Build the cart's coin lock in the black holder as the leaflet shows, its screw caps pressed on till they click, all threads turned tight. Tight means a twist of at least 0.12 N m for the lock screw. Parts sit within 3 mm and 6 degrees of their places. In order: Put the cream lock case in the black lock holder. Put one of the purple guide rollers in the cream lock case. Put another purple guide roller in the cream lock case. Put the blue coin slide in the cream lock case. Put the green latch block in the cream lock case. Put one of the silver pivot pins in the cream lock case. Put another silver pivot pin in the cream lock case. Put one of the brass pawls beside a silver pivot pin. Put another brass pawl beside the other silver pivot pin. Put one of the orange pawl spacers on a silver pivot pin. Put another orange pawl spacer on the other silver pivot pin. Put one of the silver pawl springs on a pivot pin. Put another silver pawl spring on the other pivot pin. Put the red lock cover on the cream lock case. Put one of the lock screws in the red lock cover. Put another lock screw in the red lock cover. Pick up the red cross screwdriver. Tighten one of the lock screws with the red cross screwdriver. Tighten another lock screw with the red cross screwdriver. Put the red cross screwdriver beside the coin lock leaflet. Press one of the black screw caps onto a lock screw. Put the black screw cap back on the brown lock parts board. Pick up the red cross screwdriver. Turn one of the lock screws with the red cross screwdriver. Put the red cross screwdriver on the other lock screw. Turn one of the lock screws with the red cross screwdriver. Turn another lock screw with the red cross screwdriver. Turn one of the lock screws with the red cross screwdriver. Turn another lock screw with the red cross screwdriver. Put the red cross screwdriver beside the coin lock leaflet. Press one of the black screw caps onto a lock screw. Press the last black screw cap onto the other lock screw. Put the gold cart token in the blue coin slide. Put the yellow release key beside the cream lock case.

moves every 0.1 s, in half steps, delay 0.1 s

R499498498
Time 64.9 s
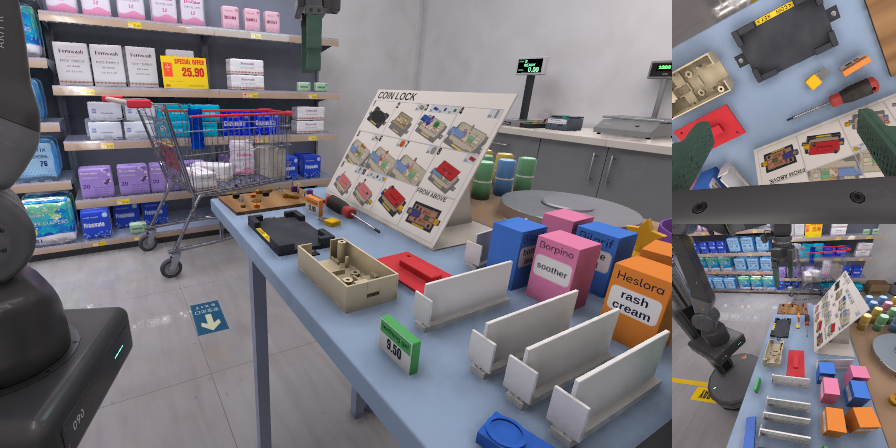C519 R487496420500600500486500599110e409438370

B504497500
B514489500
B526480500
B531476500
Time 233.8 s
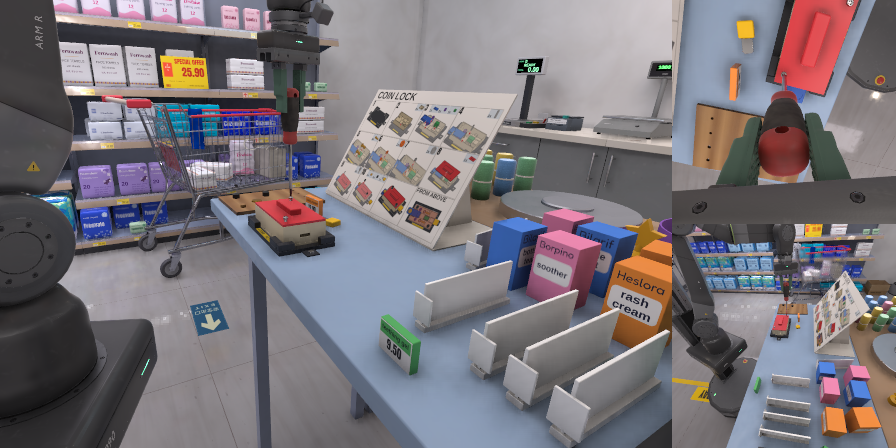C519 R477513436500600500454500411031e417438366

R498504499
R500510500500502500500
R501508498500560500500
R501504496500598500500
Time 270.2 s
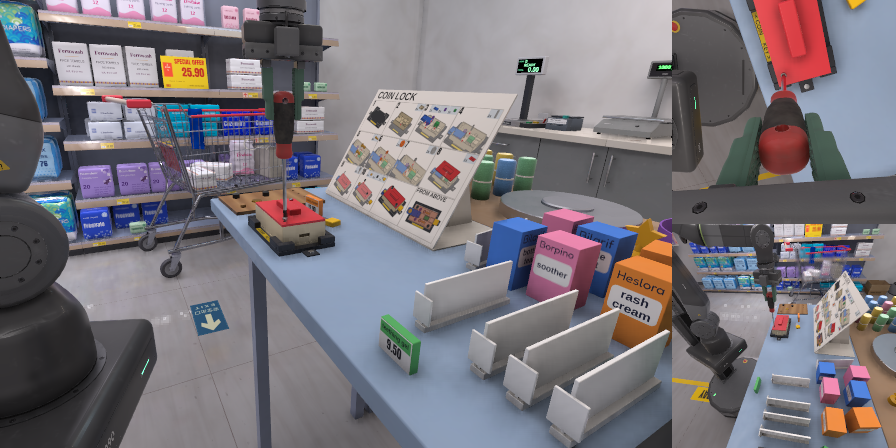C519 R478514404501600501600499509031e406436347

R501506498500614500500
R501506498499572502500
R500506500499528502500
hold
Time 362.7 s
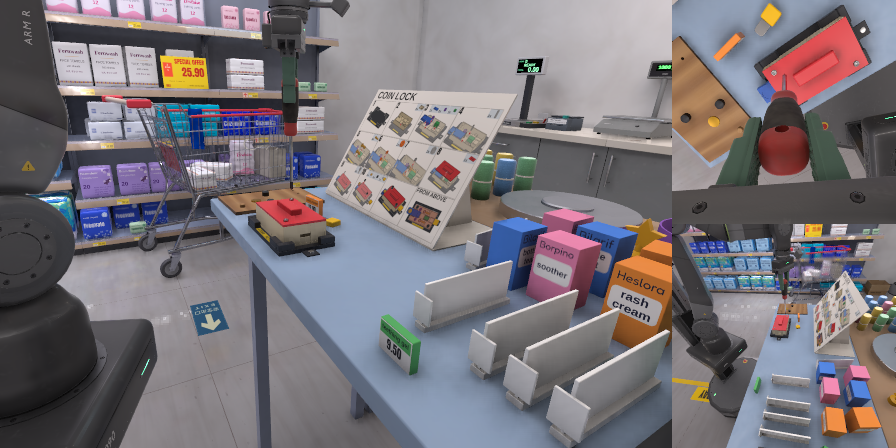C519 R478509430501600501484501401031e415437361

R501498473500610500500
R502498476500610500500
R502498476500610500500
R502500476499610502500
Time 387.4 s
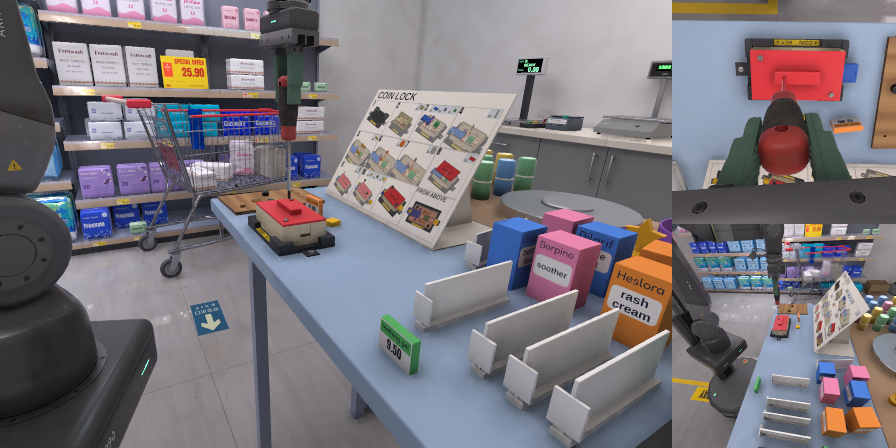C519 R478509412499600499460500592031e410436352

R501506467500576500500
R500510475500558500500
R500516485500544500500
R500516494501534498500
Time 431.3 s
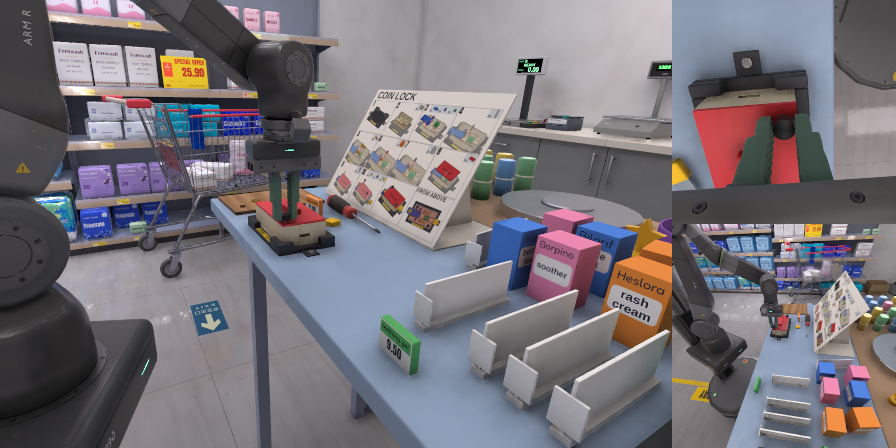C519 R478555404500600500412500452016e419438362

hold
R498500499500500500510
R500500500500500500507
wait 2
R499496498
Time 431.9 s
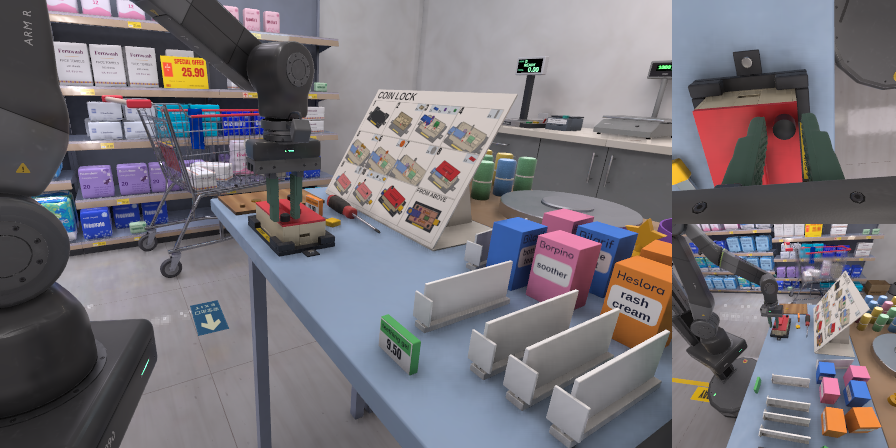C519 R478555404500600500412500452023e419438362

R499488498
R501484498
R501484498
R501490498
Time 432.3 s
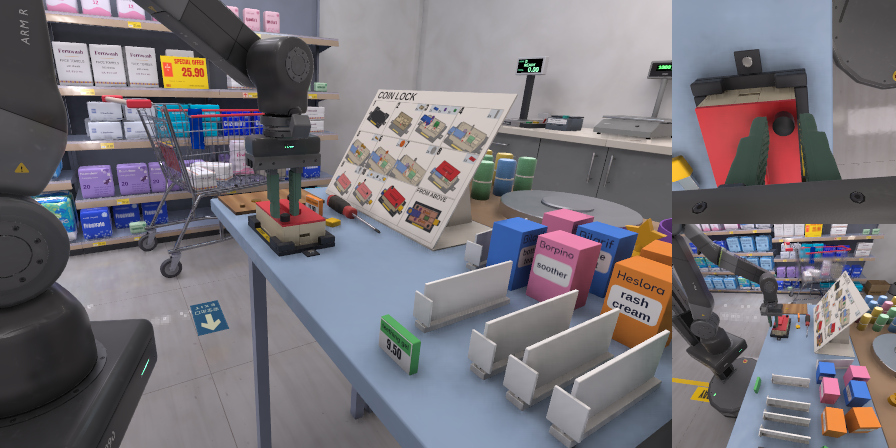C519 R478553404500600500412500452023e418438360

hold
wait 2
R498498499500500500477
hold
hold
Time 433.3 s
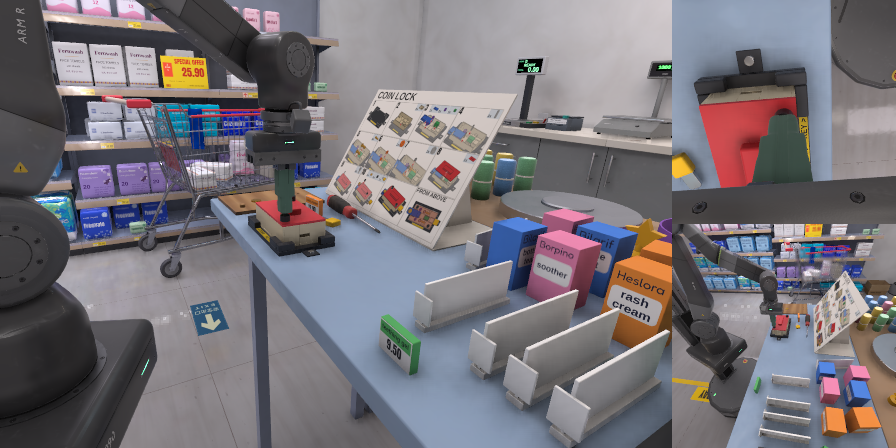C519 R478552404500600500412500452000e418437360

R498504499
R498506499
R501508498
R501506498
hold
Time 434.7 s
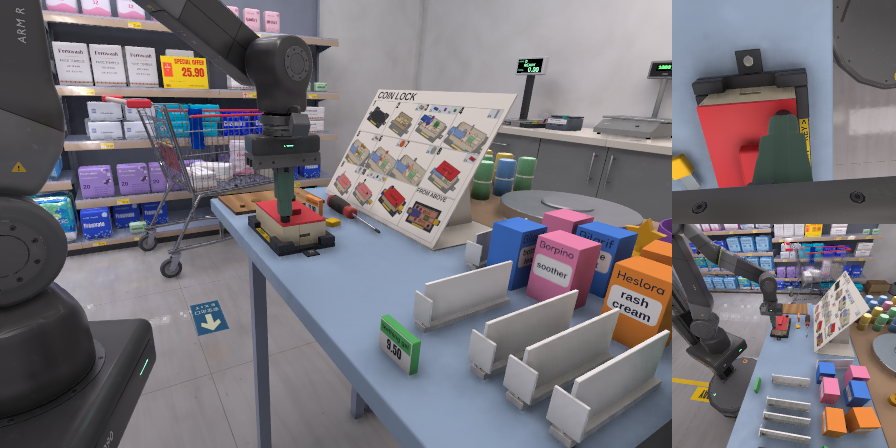C519 R478553404501600500412501452000e419438361

R501502498
R501496498
R501500498
R501506498
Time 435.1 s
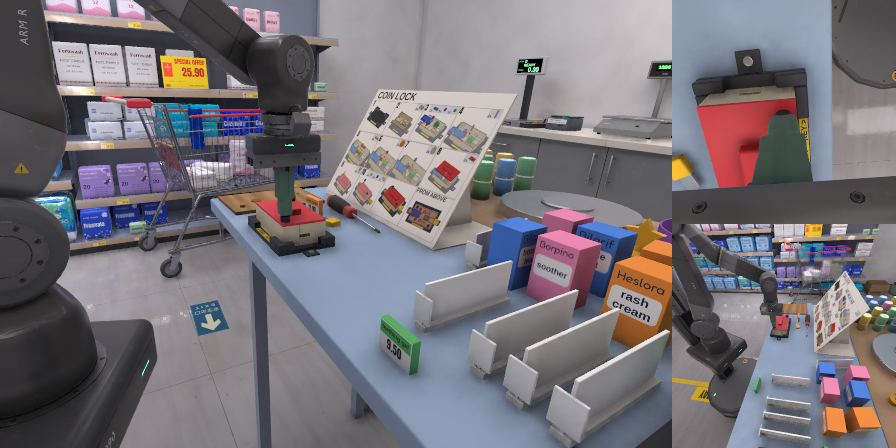C519 R478553404500600500412500452000e418438361

hold
hold
R498492499500500500530
R497480505
R490476522
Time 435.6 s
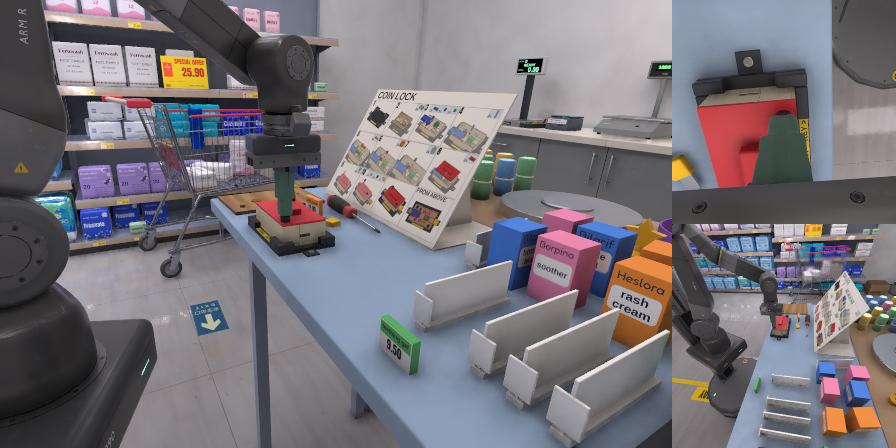C519 R478552404500600500412500452000e418437360

R482482545
R473490569
R466496586
R462498593
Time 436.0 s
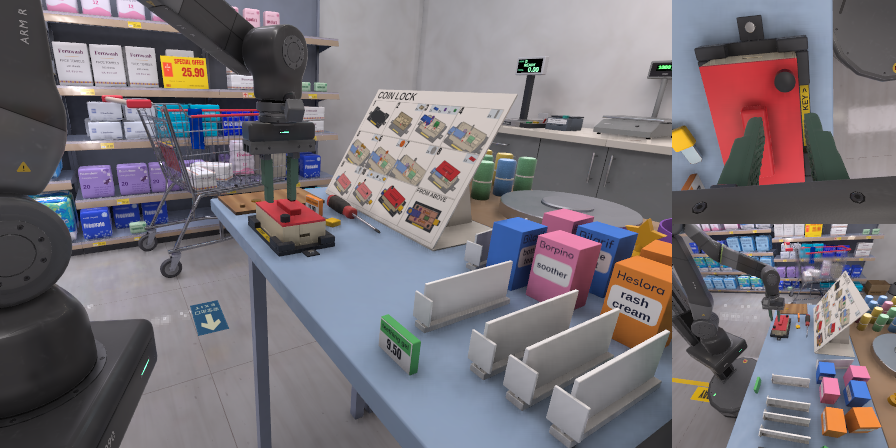C519 R473549415500600500412500452030e417438364

R462500593
R462500593
R462500593
R462498593
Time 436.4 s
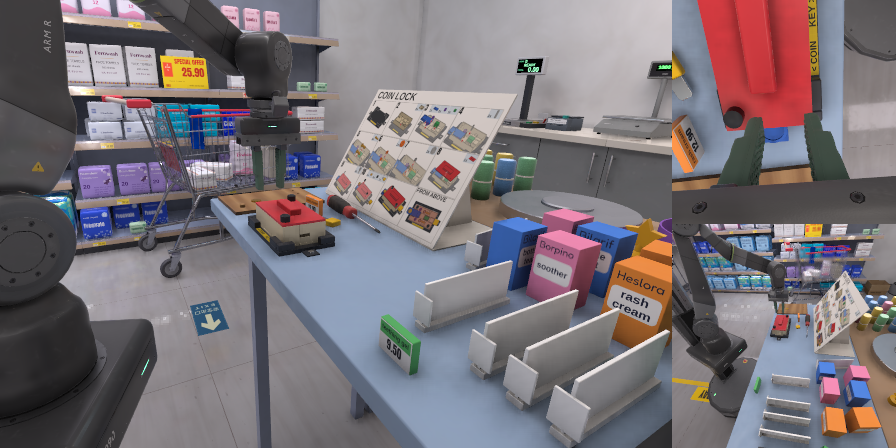C519 R465549436501600500412500452030e418441375

R462500593
R462502595
R463506591
R468516580
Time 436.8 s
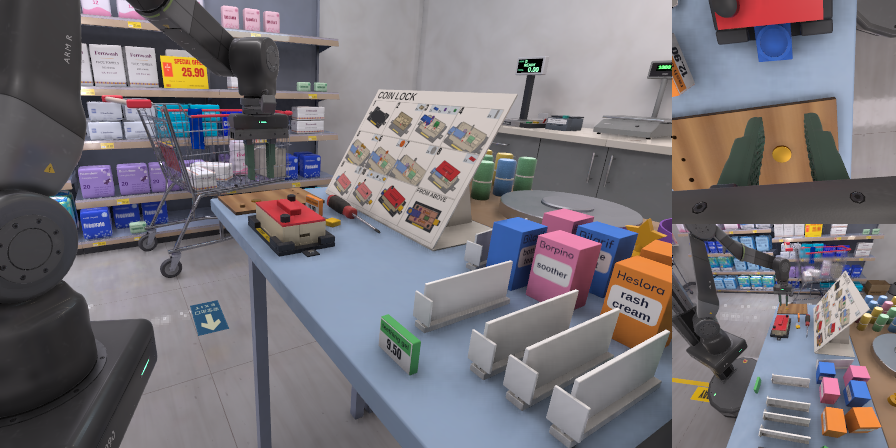C519 R457549456501600499412500452030e418445388

R475526564
R483534539
R491532516
R497518503
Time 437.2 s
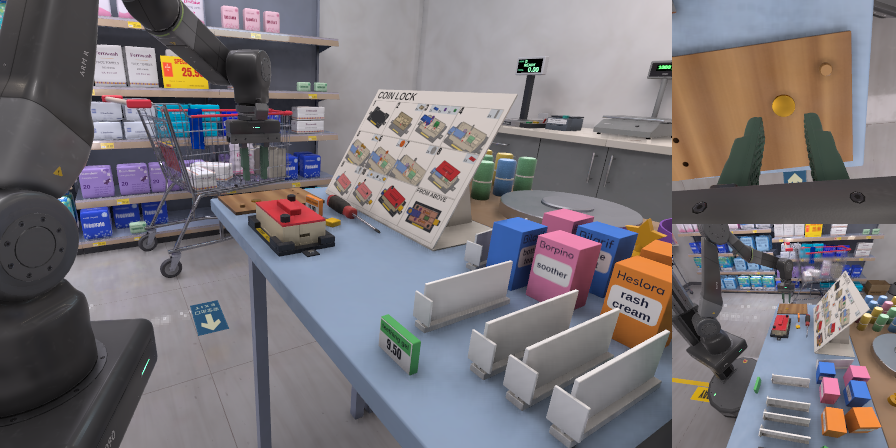C519 R452555468500600500412500452030e418449397

R500506500
R501500498
hold
R501500498
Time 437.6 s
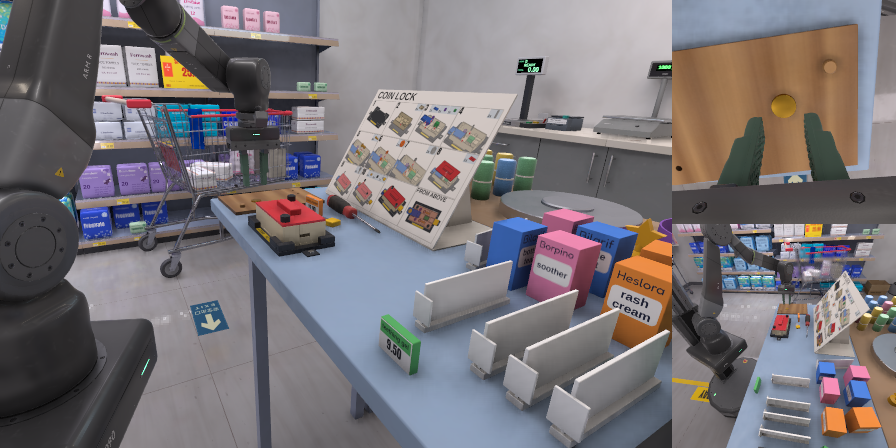C519 R452557468500600500412500452030e418450397

R501510498
R501522498
R501532498
R501538498
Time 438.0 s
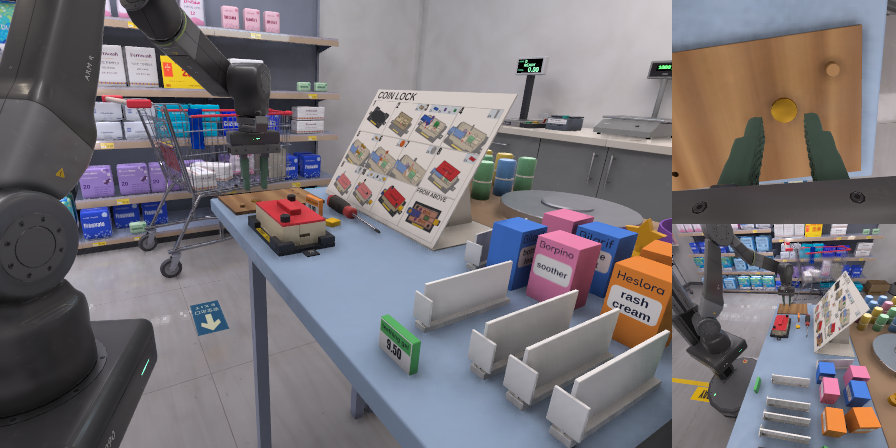C519 R452561469500600500412500452030e419451399

R501534498
R501524498
hold
hold
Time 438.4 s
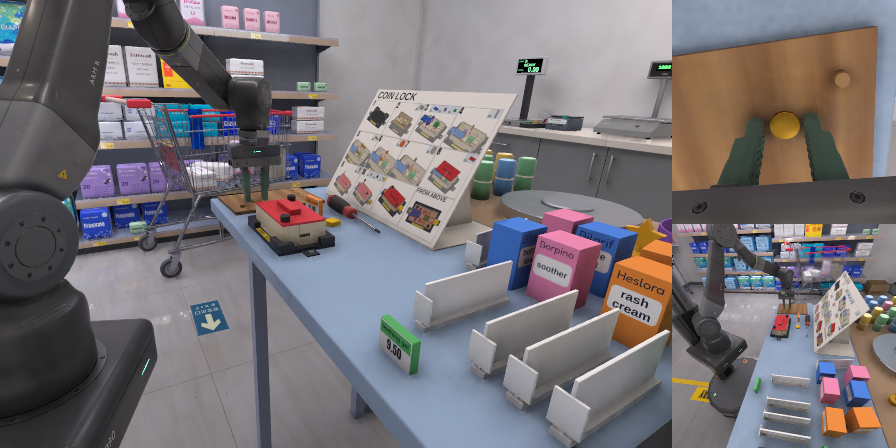C519 R453567468500600500412500452030e419452402

R499500498
hold
R501500498500500500470
hold
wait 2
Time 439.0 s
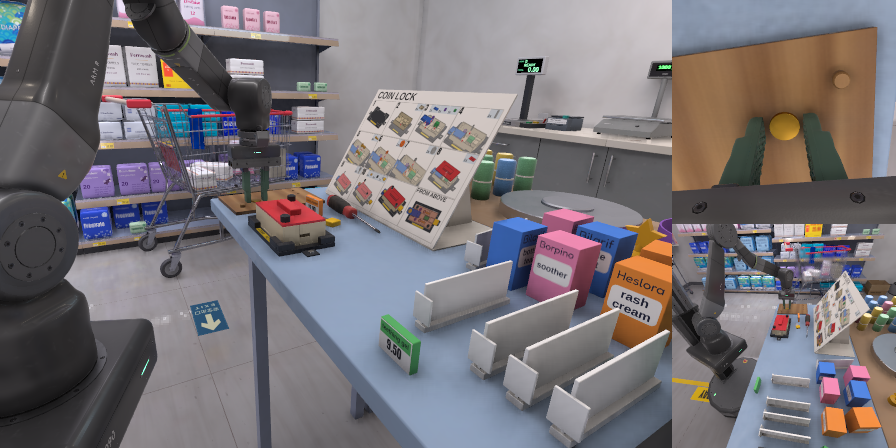C519 R453567468500600500412500452022e419452402

R499496498
R501482496
R502468492
R511460476
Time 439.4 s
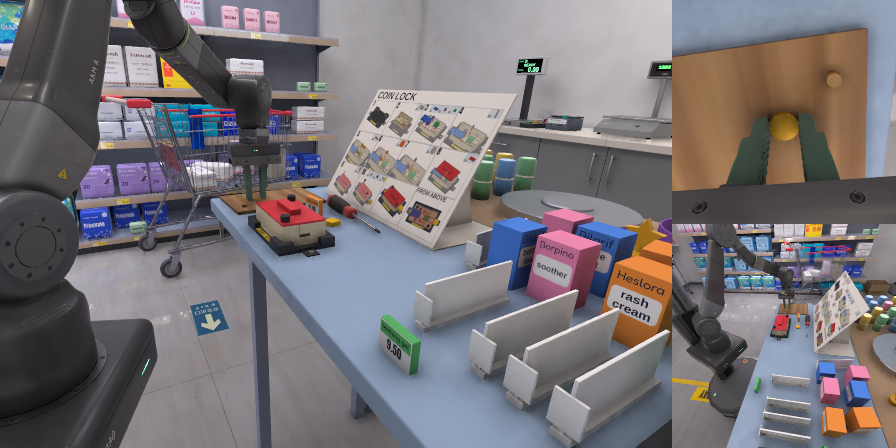C519 R453563468500600500412500452022e419451400

R520462458
R530472434
R536486419
R539494417
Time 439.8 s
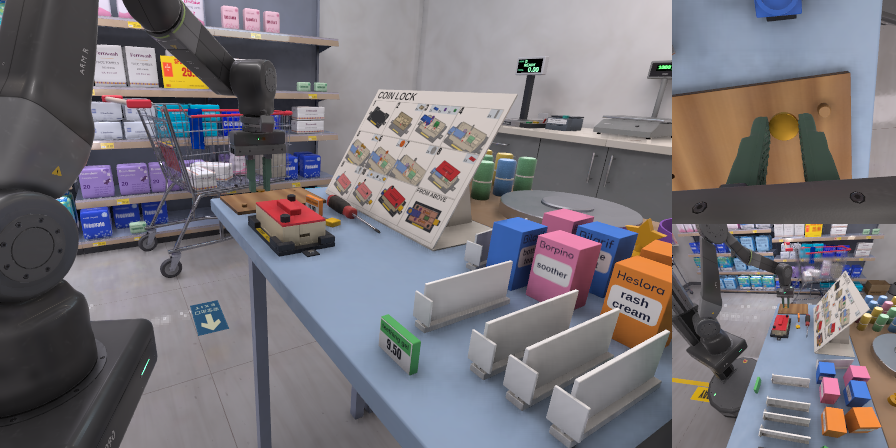C519 R459558455500600500412500452022e420446390

R534498426
R524502450
R512506472
R505506489
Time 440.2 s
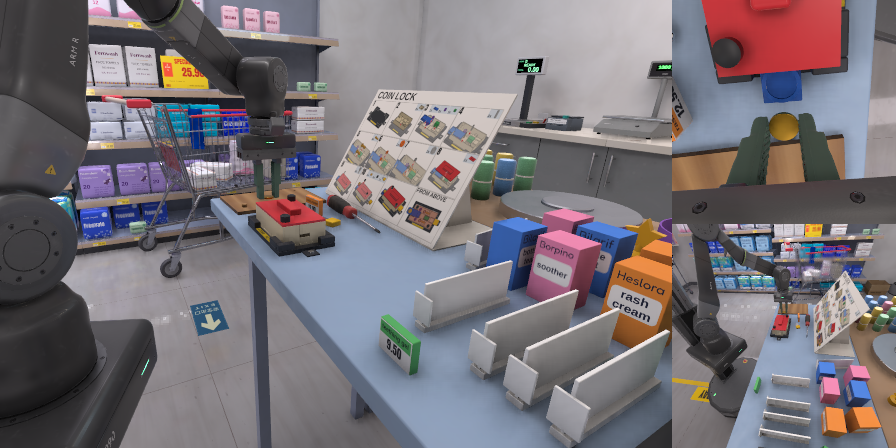C519 R464558444500600500412500452022e421444384

hold
R499498498
hold
hold
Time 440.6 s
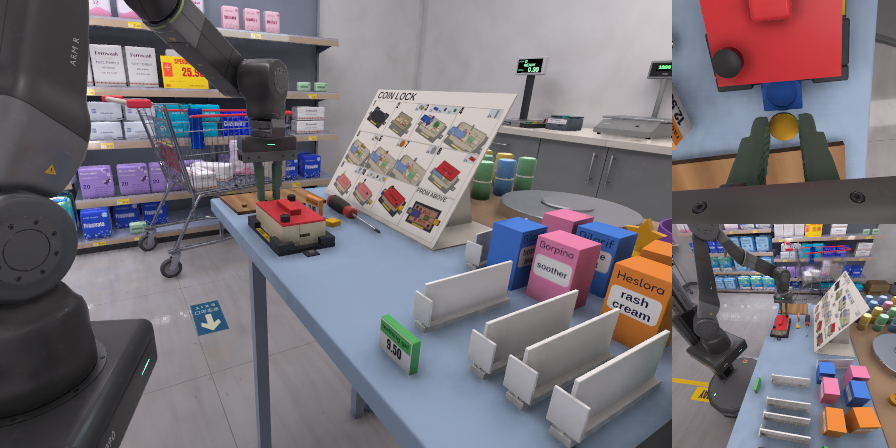C519 R464559444500600500412500452022e421444384

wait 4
R505502489
R510506478
R513508475
R513506476
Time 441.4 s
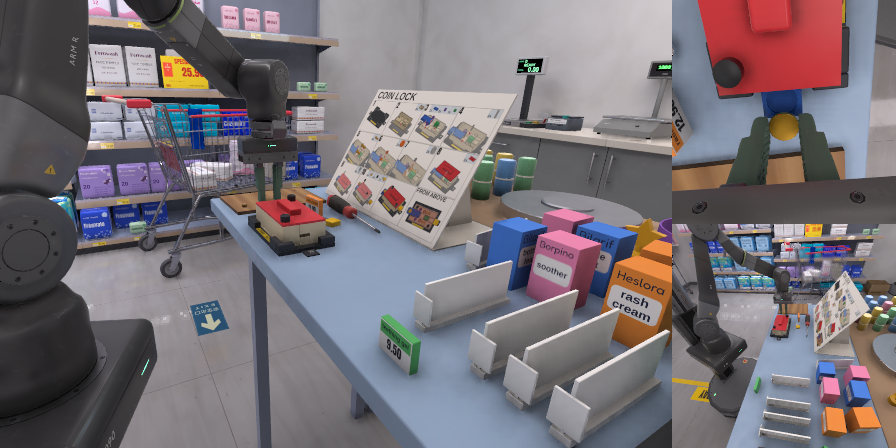C519 R466559441500600500412500452022e422444383

R506506485
R502508494
R501508498
R501506498
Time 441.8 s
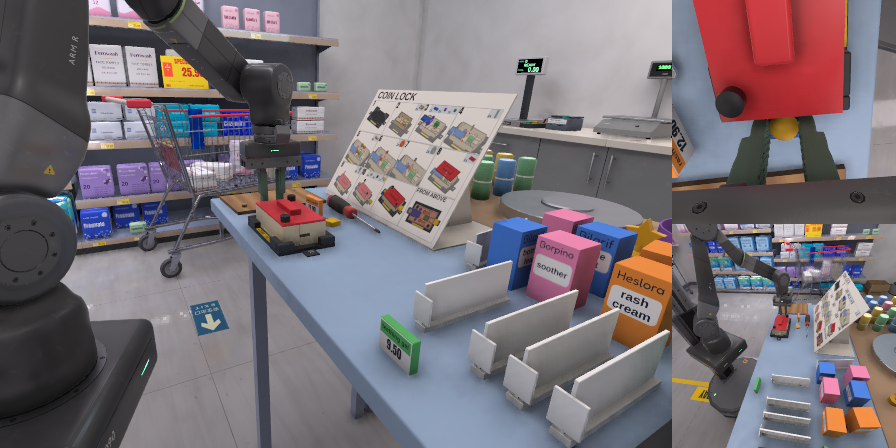C519 R467561439500600500412500452022e423444383

hold
R499500498
hold
hold
R501498498500500500516
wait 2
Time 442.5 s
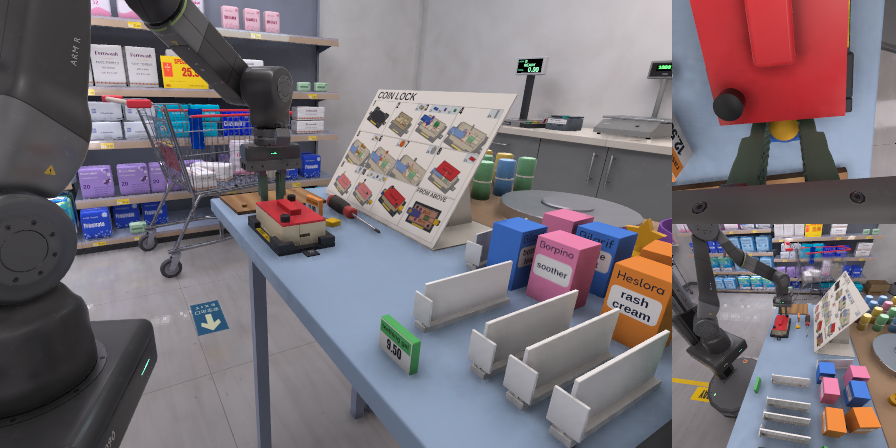C519 R467562439500600500412500452022e423444383

R499500498
hold
hold
R501496498
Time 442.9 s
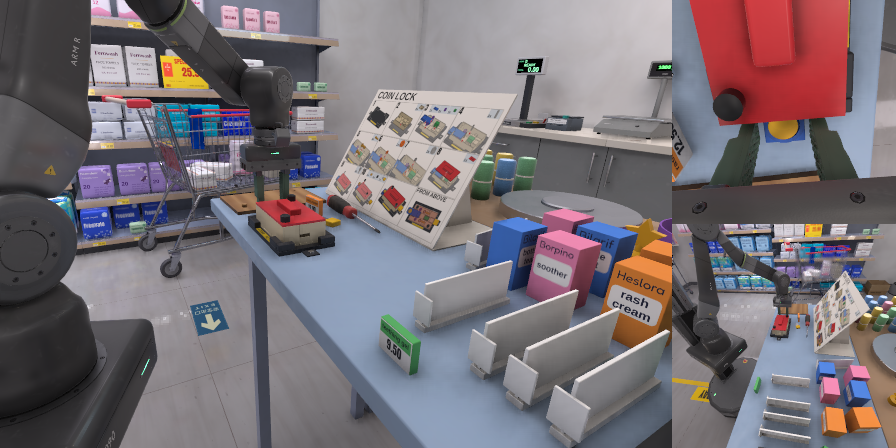C519 R467562439500600500412500452038e423444383

R501482498
R499464498
R499450498
R502446499
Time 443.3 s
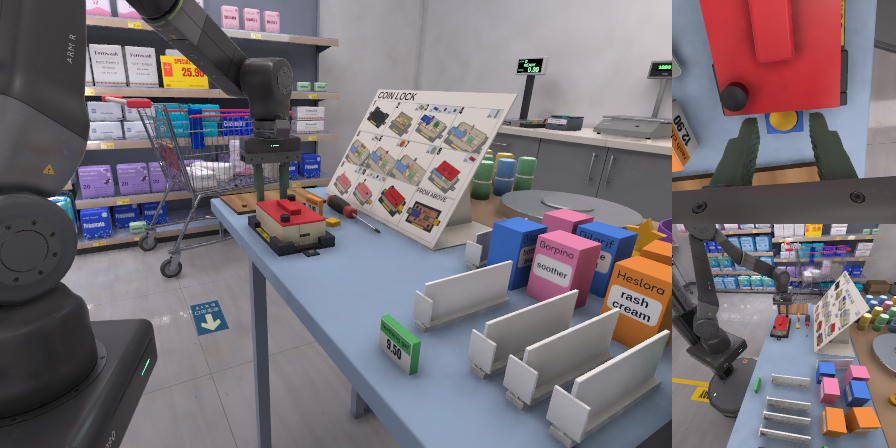C519 R467556439500600500412500452038e421442380

R514458495500498500500
R531474494500494500500
R556486490500486500500
R577492490500480500500
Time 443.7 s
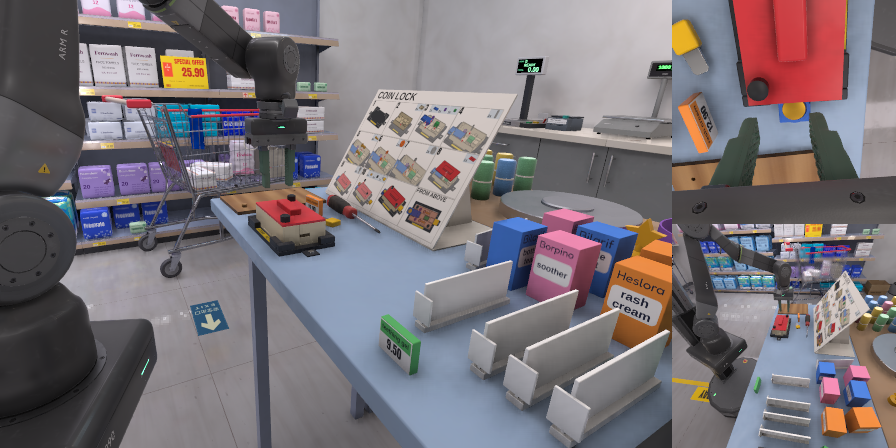C519 R473549438500600500415500448038e422442378

R592500488500474500500
R595506486500472500500
R585516486500476500500
R565526489500480500500
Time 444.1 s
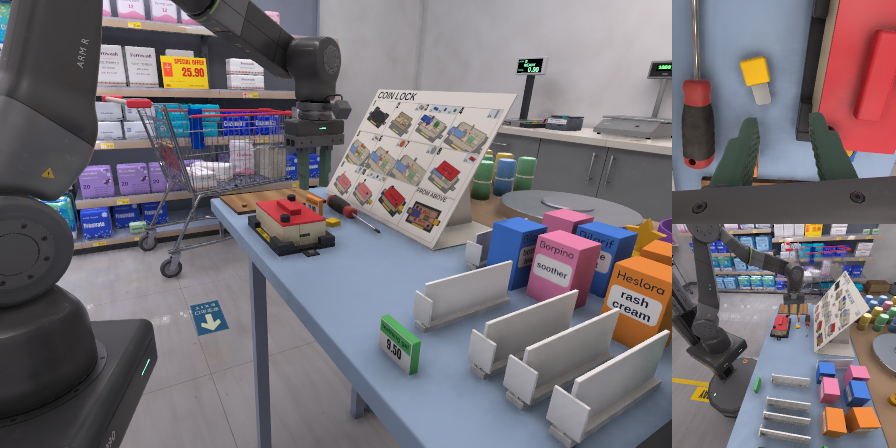C519 R493551436499600500426500433038e433446382

R539532492501486498500
R518530496501492498500
R503518497
R499506498
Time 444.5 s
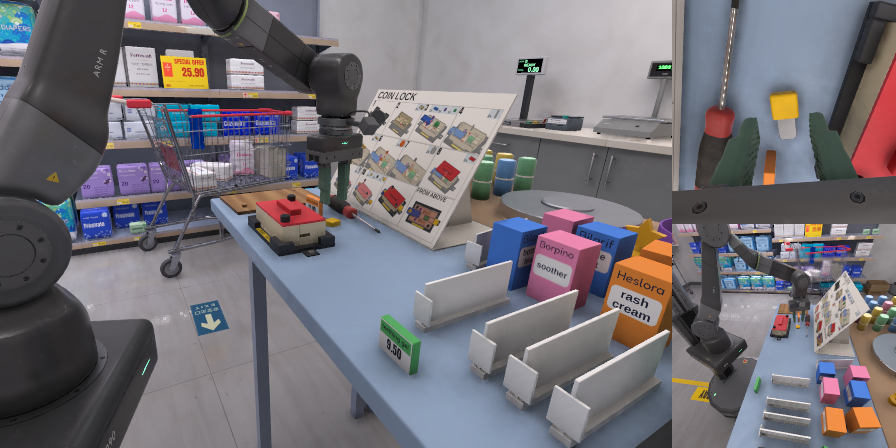C519 R498557435500600500431500428038e437449386

hold
hold
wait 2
R498510499
R498526499500498500500
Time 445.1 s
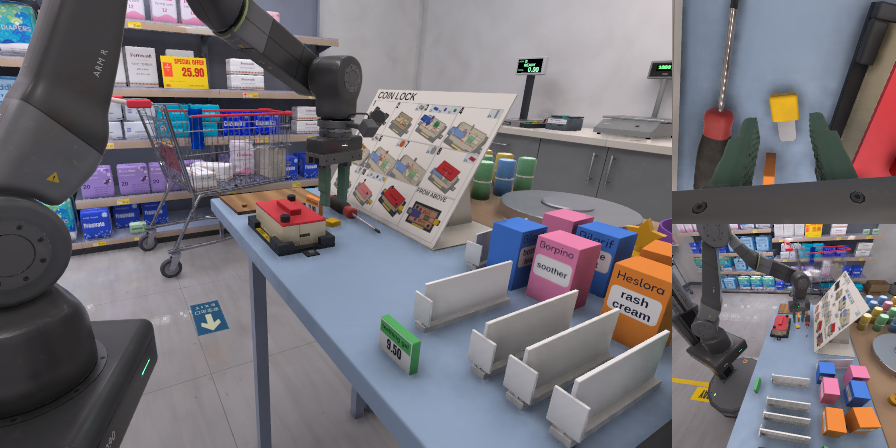C519 R498558435500600500431500428038e438449386

R499540498
R499544498500498500500
R499538498
R499526498
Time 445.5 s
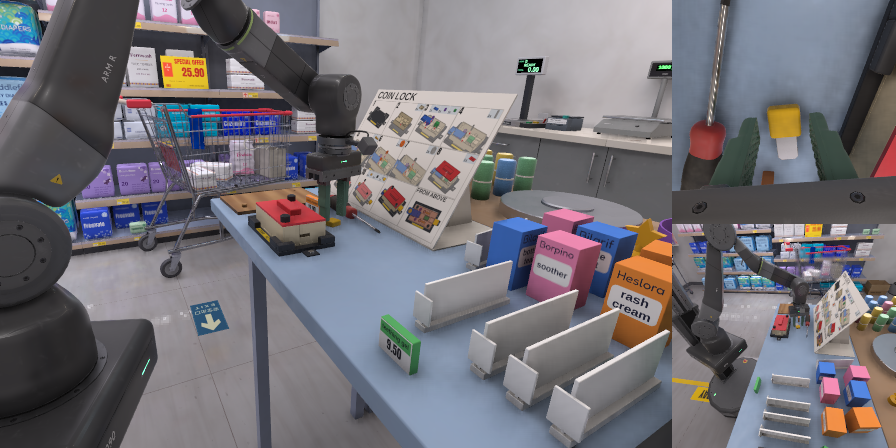C519 R498567435500600500432499427038e441451390

R499510498
hold
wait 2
R498498499500500500462
hold
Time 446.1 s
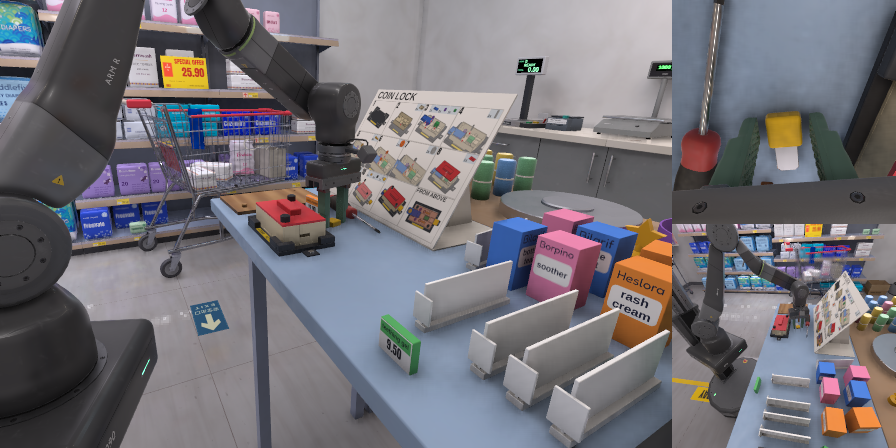C519 R498568435500600500432500427038e441452390

hold
hold
hold
hold
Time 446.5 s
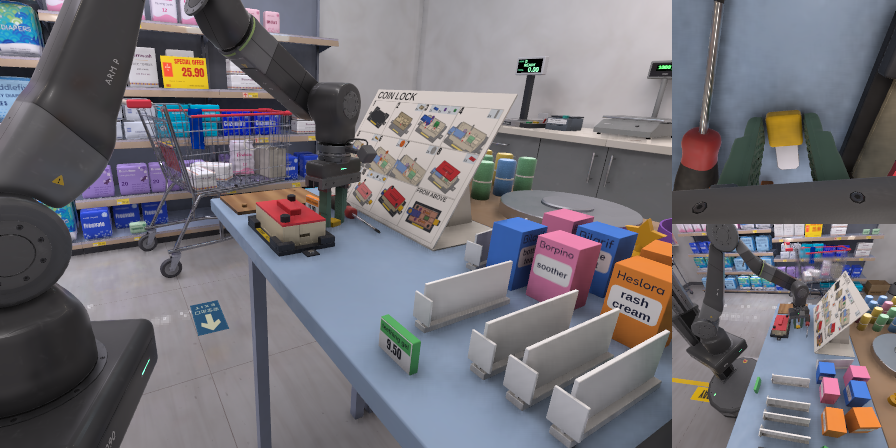C519 R498568435500600500432500427025e441452390

R499496498
R499480498
R499458498
R500438494
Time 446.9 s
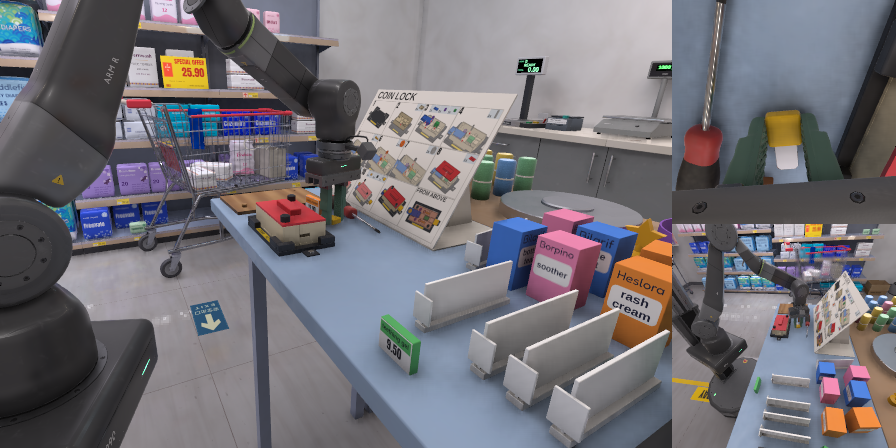C519 R498564435500600500432500427025e440451389

R497430487500504500500
R493440465500508500500
R489456439500514500500
R487474411500518500500
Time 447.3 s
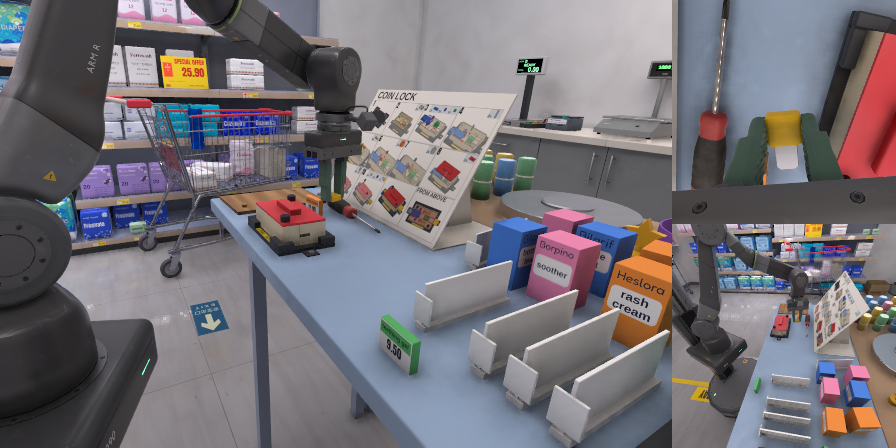C519 R497552428500600500428500431025e434445380

R484488396500522500500
R482496390500526500500
R482500391500526500500
R483510400500522500500
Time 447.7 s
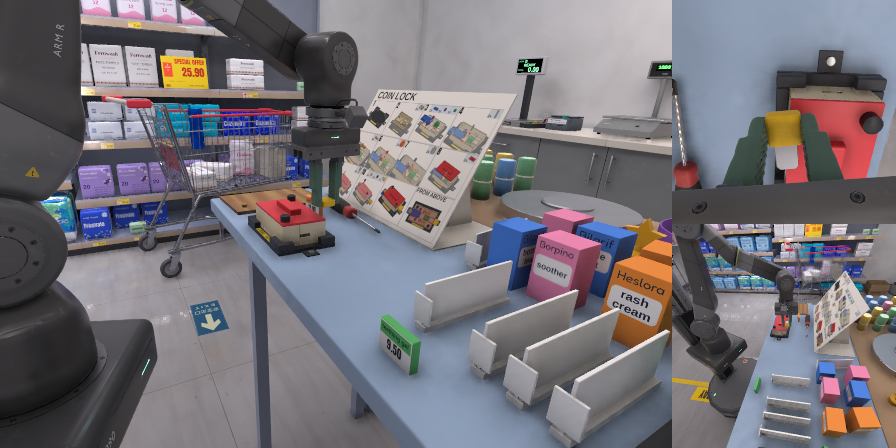C519 R493551406500600501416500445025e427440367

R487522416498516499500
R492536444498510499500
R495546472
R498546491500502500500
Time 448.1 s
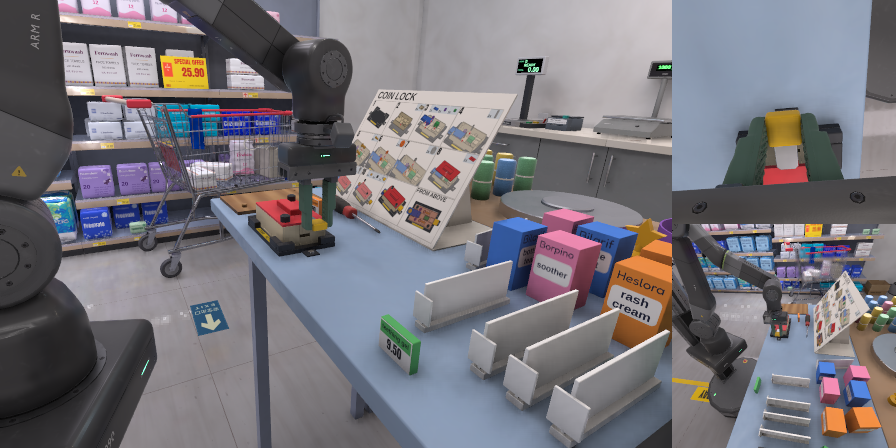C519 R492558393500600500412500452025e427440363

R499538498
R500522500
hold
R498498499
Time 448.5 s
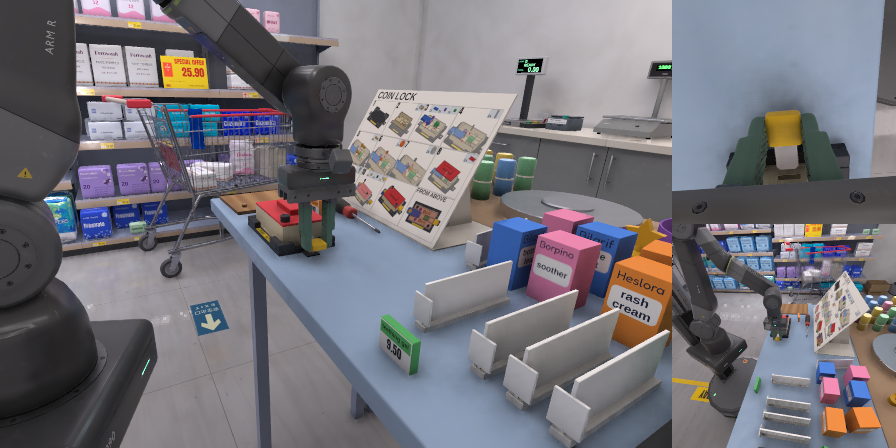C519 R492563393500600500412500453025e430441366

hold
hold
hold
R497498505
R494496509
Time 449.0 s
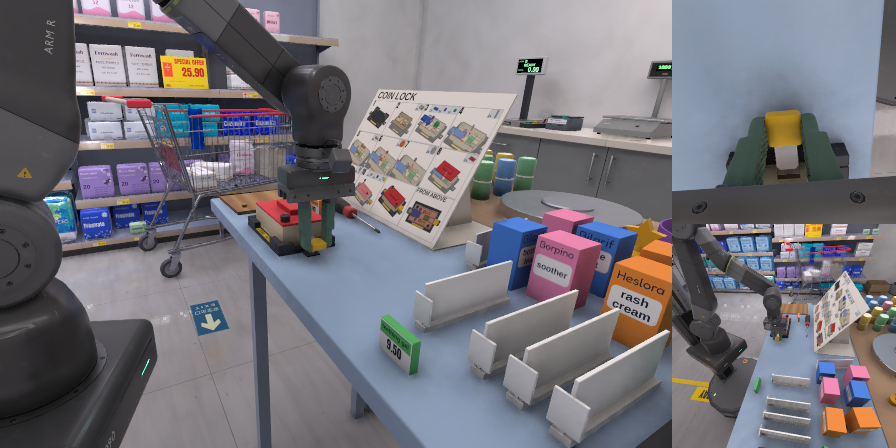C519 R491563394500600500412500453025e430441366

R493496511
R496498507
R497502503
R498502501
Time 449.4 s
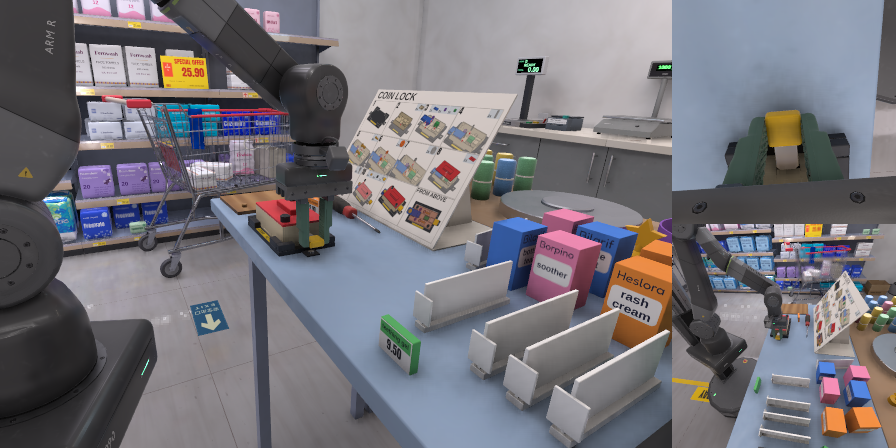C519 R491563396500600500412500453025e430441366

R498502501
R498502501
R497502503
R497500503
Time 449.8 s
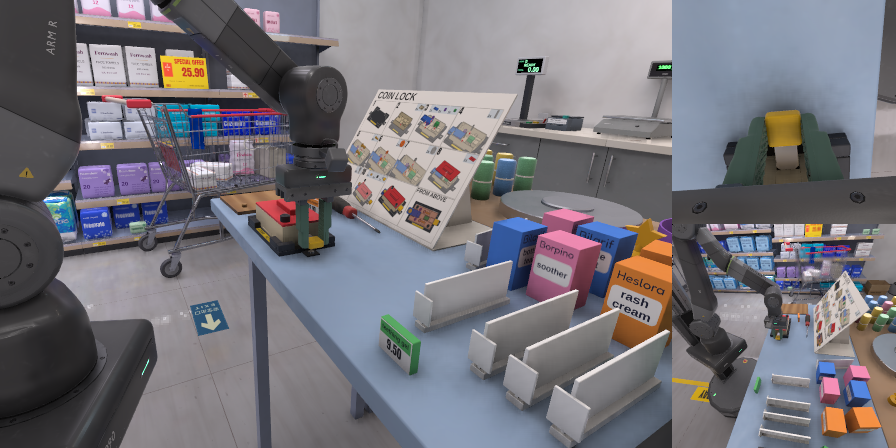C519 R490563396500600500412500453025e430441367

hold
hold
hold
R494498507
R490498516
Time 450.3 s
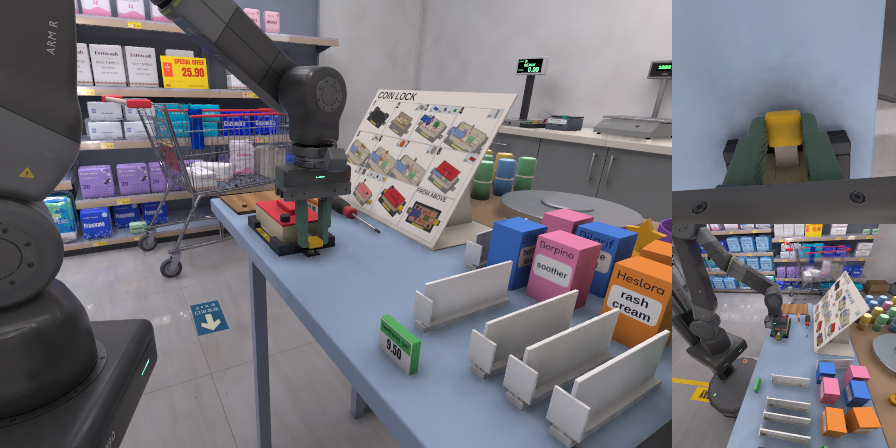C519 R490563397500600500412500453025e430441367

R489498518
R492498514
R493498511
hold
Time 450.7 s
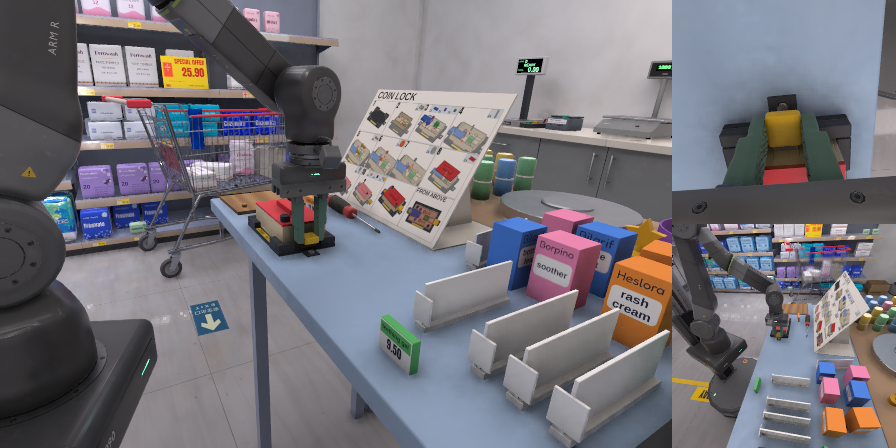C519 R488563400500600500412500453025e429441368

R498500501
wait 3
R499498498500500500510
R499498498500500500507
hold
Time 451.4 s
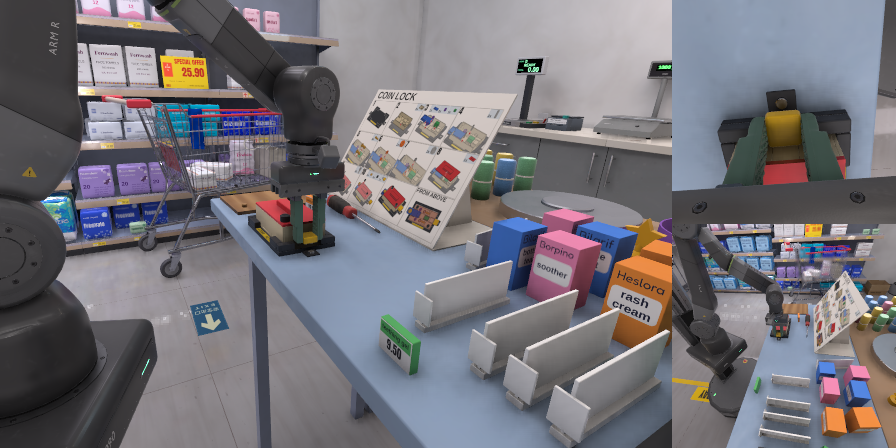C519 R488563401500600500412500453033e429441368

R500500500
R501488498
R501468496
R502442492
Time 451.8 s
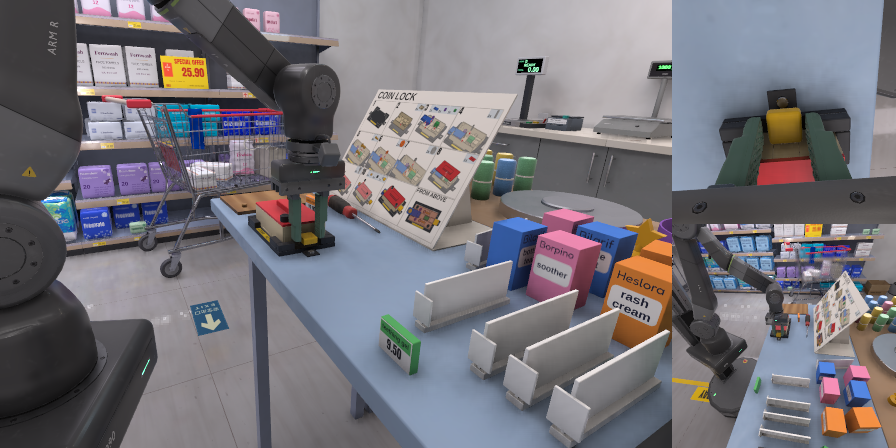C519 R488560400500600500412500453032e427440366

R505414491
R505398489
R503394488
R503410488
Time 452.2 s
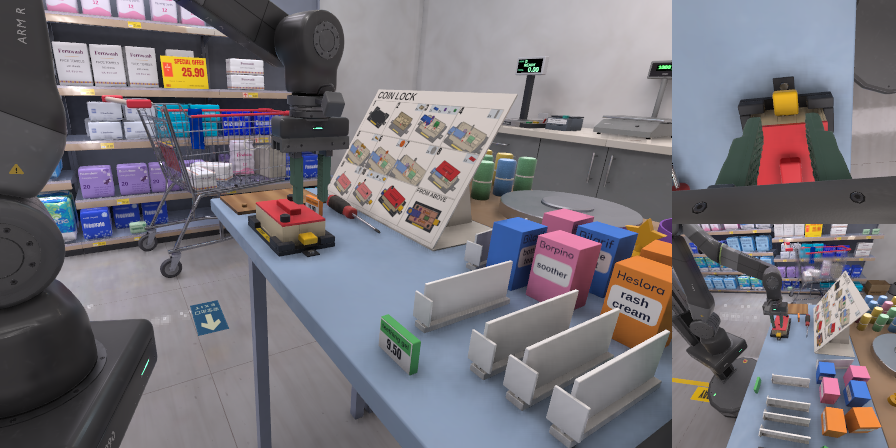C519 R489540399500600501412501453032e418437358

R503434490
R503460495
hold
hold
